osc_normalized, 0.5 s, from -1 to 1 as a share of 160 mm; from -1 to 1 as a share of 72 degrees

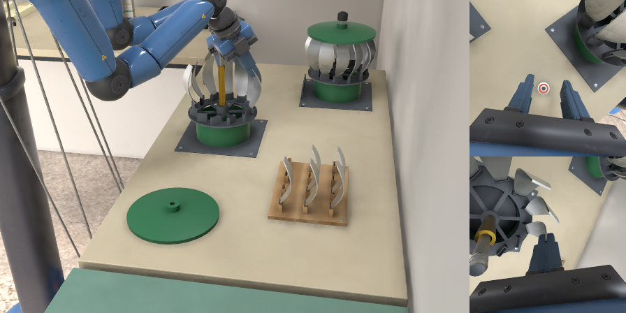R 504 105 196, 44 17 -88, 82 32 47, 1. L 461 325 102, 25 -44 -86, -87 -50 1, 46. Base. Camera 424 -1307 750, 2 87 -50, 100 -3 -1

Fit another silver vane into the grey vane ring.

[-0.005, 0.008, 0.014, 0.000, -0.001, 0.014, 0.72, 0.000, 0.000, 0.000, 0.000, 0.000, 0.000, 0.03, 0.000, 0.000, 0.000]
